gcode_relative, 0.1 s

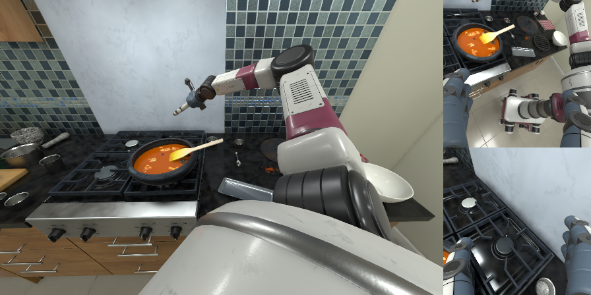R 693 -590 1188, 83 -12 -54, -2 -98 19, 126, tips 0 -75 145, 23 74 147, 0 74 147, -23 74 147. L 485 53 1436, -20 -73 -65, -95 -2 32, 126, tips 0 76 145, 23 -74 147, 0 -74 147, -23 -74 147. Camera 94 -72 1458, 48 -67 -57, -81 -58 0

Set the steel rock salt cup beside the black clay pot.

T1 G91 G1 X-8.8 Y-12.3 Z0.1 A1.2 B1.9 C-0.9 S126.1
